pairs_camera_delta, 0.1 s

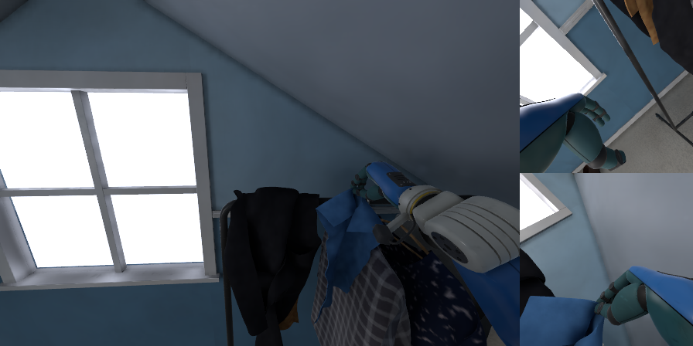R 245 38 434, -4 32 95, -3 -95 32, 0, tips 19 41 123, 22 53 126, 5 44 123. L -297 593 419, 0 97 25, 5 25 -97, 57, tips 15 -11 124, 21 -83 125, 4 -83 125. Base. Head -3 14. Camera 1704, 0 -97 -25

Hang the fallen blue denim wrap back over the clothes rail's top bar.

R: position x=+0 y=+0 z=+5 rotation rx=-0.2 ry=+0.0 rz=+0.0 thumb thumb_x=+2 thumb_y=+32 thumb_z=-18 index index_x=-3 index_y=-26 index_z=-14 middle middle_x=+0 middle_y=-7 middle_z=-5 | L: position x=+0 y=+0 z=+3 rotation rx=-0.2 ry=+0.0 rz=+0.0 grip=-1 thumb thumb_x=+0 thumb_y=+1 thumb_z=+0 index index_x=+0 index_y=+0 index_z=+0 middle middle_x=+0 middle_y=-1 middle_z=+0 | base forward=+0 left=+0 turn_left=+0.0
